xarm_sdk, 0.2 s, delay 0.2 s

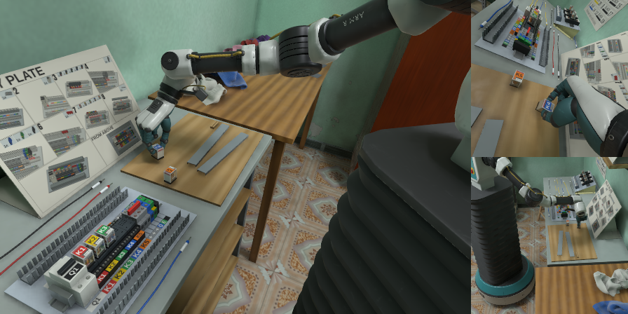R 377 -572 837, -1 0 -100, 87 50 -1, 8, tips 15 29 124, 16 60 125, 6 44 64, -10 41 57, -22 41 52. Base. Camera 452 144 1322, -33 -75 -57, -94 33 11
arm.set_servo_cartesian([377.4, -571.8, 837.1, -179.5, -0.4, 119.8])
arm.set_gripper_position(72)
arm.move_thumb(14.8, 28.9, 124.1)
arm.move_index(15.5, 59.8, 125.4)
arm.move_middle(6.5, 44.3, 63.8)
arm.move_ring(-9.6, 40.6, 57.4)
arm.move_little(-21.7, 41.2, 51.5)
base.move(0.0, 0.0, 0.0)

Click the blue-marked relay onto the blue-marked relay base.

arm.set_servo_cartesian([382.7, -564.4, 840.3, -179.7, -0.2, 93.4])
arm.set_gripper_position(0)
arm.move_thumb(16.1, 45.2, 119.4)
arm.move_index(17.7, 44.3, 119.6)
arm.move_middle(6.4, 45.2, 63.0)
arm.move_ring(-10.1, 41.8, 56.2)
arm.move_little(-21.3, 41.1, 51.4)
base.move(-0.1, -0.1, 0.0)
